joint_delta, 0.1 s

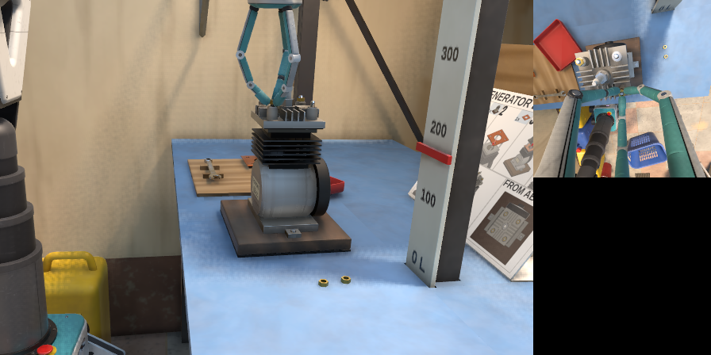R joints 101 53 -83 92 -85 98 -18, 556 -236 1014, 4 5 -100, -53 -84 -6, 8, tips 0 -11 199, 9 5 199, -9 5 199. Torso joints 309. Camera 443 -1052 1121, 13 95 -29, 99 -12 5

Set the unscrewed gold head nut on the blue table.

R494500509502496504111492t500509497i486492495m513492494
